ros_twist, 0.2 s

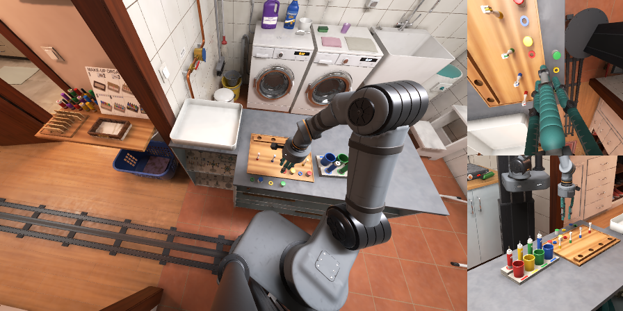R 420 192 128, 0 0 -100, -47 -88 0, 32. Base. Camera -5 207 839, 41 29 -87, 57 -82 0

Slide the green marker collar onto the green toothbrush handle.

twist: {linear: {x: -0.141, y: 0.165, z: -0.097}, angular: {x: 0.01, y: -0.01, z: 1.56}}
gripper: {position: 0.032}
cmd_vel: {linear: {x: 0.000, y: 0.000}, angular: {z: 0.00}}
